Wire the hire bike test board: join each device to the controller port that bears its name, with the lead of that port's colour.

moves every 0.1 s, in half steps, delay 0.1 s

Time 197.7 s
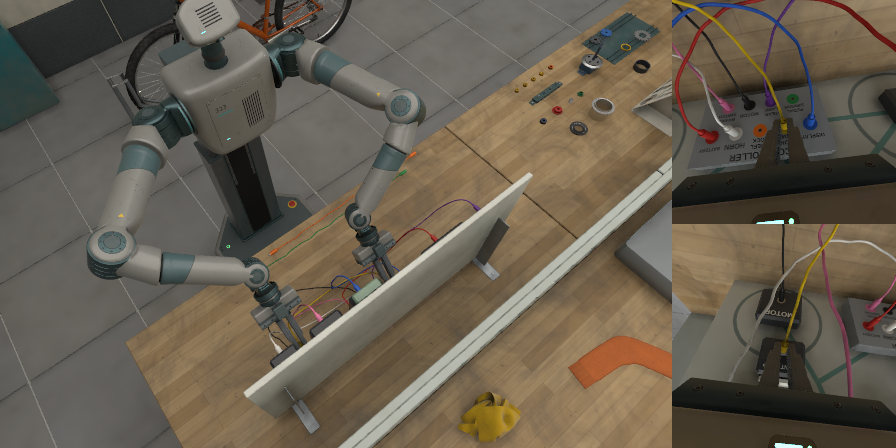C561 R472821326544571444578500562012e367738361 L540845380542571444580500561012e547747476

R494498508 L495498509500500500500
R495498509500500500500 L495498509e506506508
hold
hold
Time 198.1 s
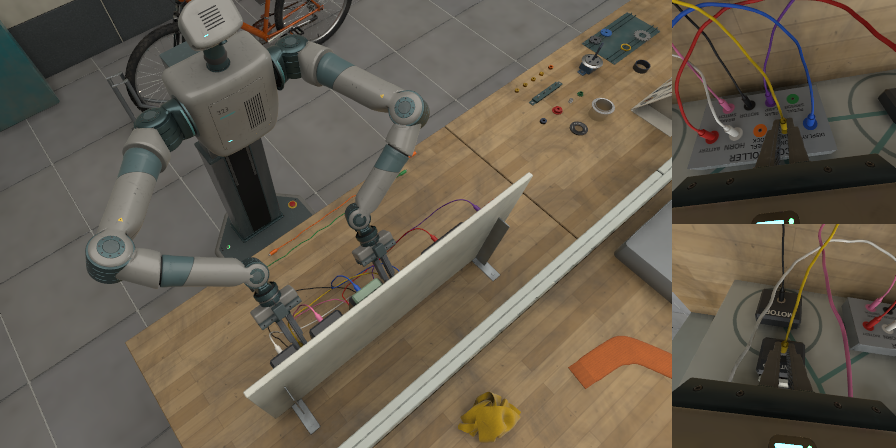C561 R472821326544570444578500562012e365738360 L540845380543571444580500561012e549747477

hold
hold
R498496506500500500500 L498496506500500500500 B500500500
hold
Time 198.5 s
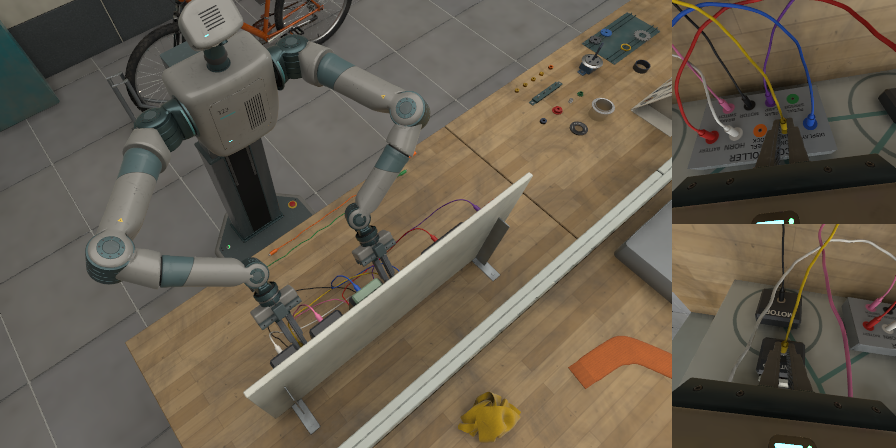C561 R472821326544570444578500562012e365738360 L540845380543571444580500561012e549747477

hold
hold
R498496506500500500514 L499496504500500500514
hold
L499496504
